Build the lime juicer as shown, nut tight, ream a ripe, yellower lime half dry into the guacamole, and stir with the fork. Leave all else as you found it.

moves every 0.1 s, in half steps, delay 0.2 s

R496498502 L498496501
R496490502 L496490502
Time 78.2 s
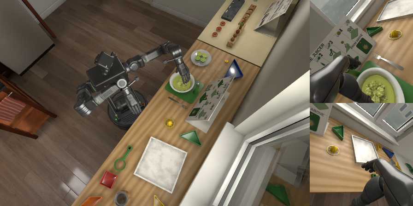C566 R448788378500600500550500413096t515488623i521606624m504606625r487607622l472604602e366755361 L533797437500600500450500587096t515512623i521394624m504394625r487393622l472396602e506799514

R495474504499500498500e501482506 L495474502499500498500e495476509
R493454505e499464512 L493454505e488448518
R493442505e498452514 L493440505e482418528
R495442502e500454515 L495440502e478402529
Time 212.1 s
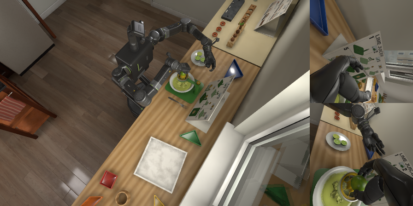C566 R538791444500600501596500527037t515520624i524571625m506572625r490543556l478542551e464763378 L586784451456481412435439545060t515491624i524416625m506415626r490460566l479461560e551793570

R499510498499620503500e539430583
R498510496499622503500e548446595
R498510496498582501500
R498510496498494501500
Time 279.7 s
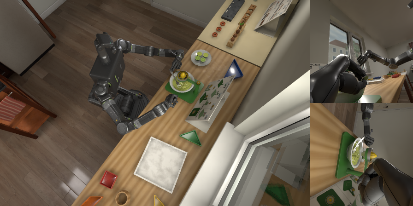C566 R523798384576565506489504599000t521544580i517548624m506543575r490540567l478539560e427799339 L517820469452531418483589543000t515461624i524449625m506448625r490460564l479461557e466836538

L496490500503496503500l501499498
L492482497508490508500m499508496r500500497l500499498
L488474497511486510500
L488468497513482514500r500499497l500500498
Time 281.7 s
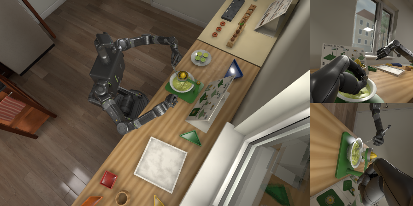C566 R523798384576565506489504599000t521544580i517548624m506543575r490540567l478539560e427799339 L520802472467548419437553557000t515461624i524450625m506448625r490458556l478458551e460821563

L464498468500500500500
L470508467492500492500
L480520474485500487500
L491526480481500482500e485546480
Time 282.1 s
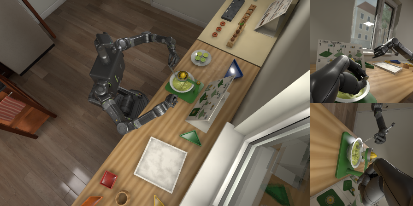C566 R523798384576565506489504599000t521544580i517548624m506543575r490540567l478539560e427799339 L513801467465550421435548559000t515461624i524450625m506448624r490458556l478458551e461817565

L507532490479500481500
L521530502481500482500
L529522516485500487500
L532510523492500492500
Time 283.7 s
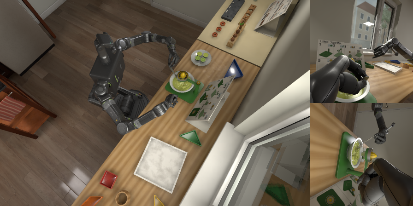C566 R523798384576565506489504599000t521544580i517548624m506543575r490540567l478539560e427799339 L513800467465550421435548559000t514461624i524450625m506448625r490458556l478458551e461817566

L507532490480500480500
L519530503481500482500
L528522514485500487500
L533512525490500491500
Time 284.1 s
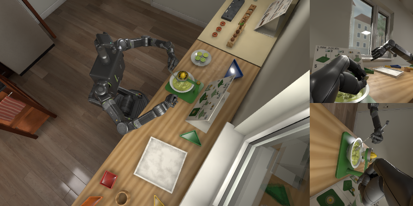C566 R523798384576565506489504599000t521544580i517548624m506543575r490540567l478539560e427799339 L513806463471544415442562552000t515461624i524449625m506448624r490458556l478458551e458826562

L532496532500500500500
L526486534508500508500
L514472531515500513500
L501468522519500518500
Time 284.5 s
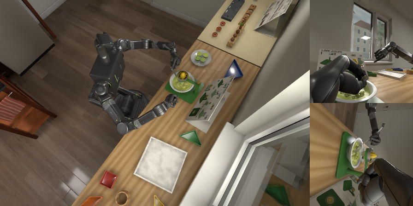C566 R523798384576565506489504599000t521544580i517548624m506543575r490540567l478539560e427799339 L520808468472541413444566550000t515461624i524450625m506448625r490458556l478458551e457831558

L489464509521500519500e512442532
L479468496519500518500e508448529
L469474483515500513500
L464486472
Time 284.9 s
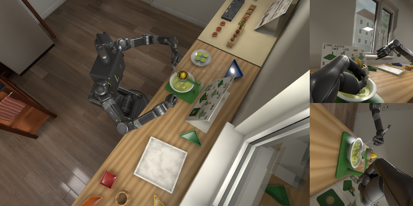C566 R523798384576565506489504599000t521544580i517548624m506543575r490540567l478539560e427799339 L520802472466548419437553557000t514461624i524450625m506448625r490458556l478458551e460822563

L464498468500500500500
L469508470492500492500
L480520474485500487500
L493526479481500482500
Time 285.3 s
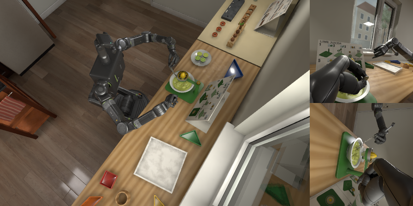C566 R523798384576565506489504599000t521544580i517548624m506543575r490540567l478539560e427799339 L513801467465550421435548559000t514461624i524450625m506448625r490458556l478458551e460817566

L506532489479500481500
L520530500481500482500t502482493i497508497r500499499
L528522514485500487500
L533512525492500491500
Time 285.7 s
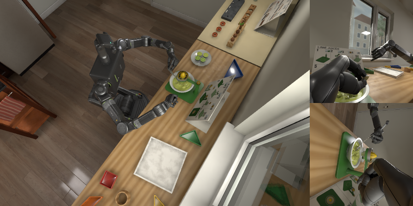C566 R523798384576565506489504599000t521544580i517548624m506543575r490540567l478539560e427799339 L513806463471543415442563552000t515461624i524449625m506449624r490458556l478458551e457826562

L530498533500500500500
L524484535508500508500
L514472531515500513500
L503466523519500518500
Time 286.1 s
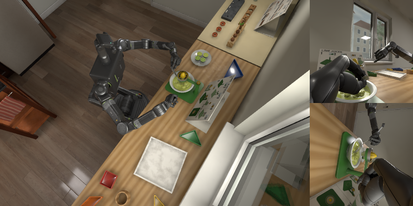C566 R523798384576565506489504599000t521544580i517548624m506543575r490540567l478539560e427799339 L520808468472541413444567550000t514461624i523449625m506448625r490457556l478458551e457831558

L488464507520500520500e514442531
L479468496519500518500
L469476483515500513500
L465486474510500507500
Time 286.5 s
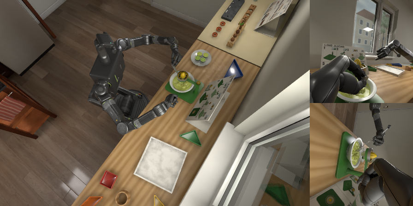C566 R523798384576565506489504599000t521544580i517548624m506543575r490540567l478539560e427799339 L520802472466548419437553557000t514461624i523450625m506448625r490457556l478458551e460822563

L464498468500500500500
L470508467492500492500
L479520472485500487500
L491526480481500482500
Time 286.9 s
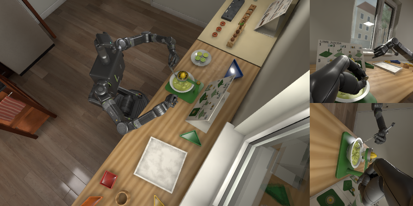C566 R523798384576565506489504599000t521544580i517548624m506543575r490540567l478539560e427799339 L513801467465550421435548559000t514461624i523450625m506448625r490457556l478458551e460817566

L507532490479500481500
L521530502481500482500
L528522514485500487500
L532512523492500492500
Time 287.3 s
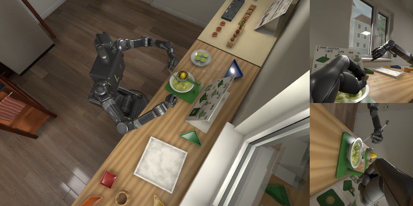C566 R523798384576565506489504599000t521544580i517548624m506543575r490540567l478539560e427799339 L513806463471543415442563552000t514461624i523449626m506448624r490457556l478458551e457827562

L532498532500500500500
L526484534507500506500
L514472531515500513500
L503468523518500516500e514446533
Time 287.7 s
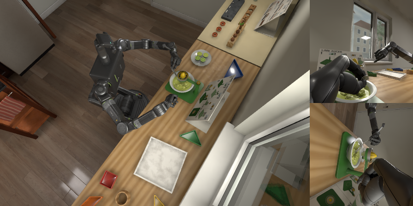C566 R523798384576565506489504599000t521544580i517548624m506543575r490540567l478539560e427799339 L520808468472541413444567549000t514461624i523449625m506448625r490457556l478458551e457831557

L498474514514500511500
hold
hold
hold
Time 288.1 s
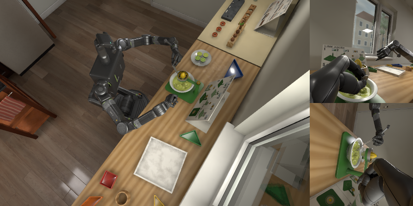C566 R523798384576565506489504599000t521544580i517548624m506543575r490540567l478539560e427799339 L521803472468546417439557555000t514461624i523449625m506448625r490457556l478458551e460822562

hold
hold
hold
hold
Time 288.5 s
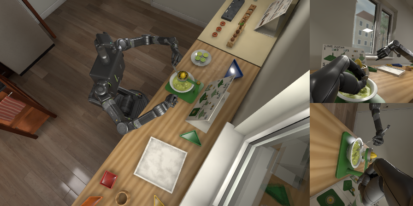C566 R523798384576565506489504599000t521544580i517548624m506543575r490540567l478539560e427799339 L521803472468547417439557555000t514461624i523449625m506448625r490457556l478458551e460822562

hold
hold
hold
hold
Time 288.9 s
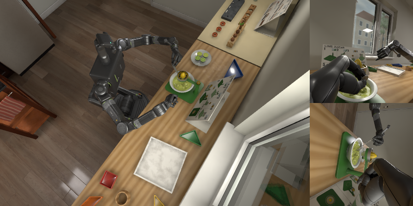C566 R523798384576565506489504599000t521544580i517548624m506543575r490540567l478539560e427799339 L521803472468547417439557555000t514461624i523449625m506448625r490457556l478458551e460822562

hold
hold
hold
hold
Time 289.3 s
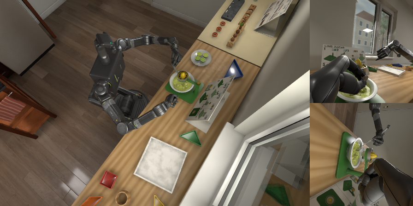C566 R523798384576565506489504599000t521544580i517548624m506543575r490540567l478539560e427799339 L521803472468547417439557555000t514461624i523449625m506448625r490457556l478458551e460822562

hold
hold
hold
hold
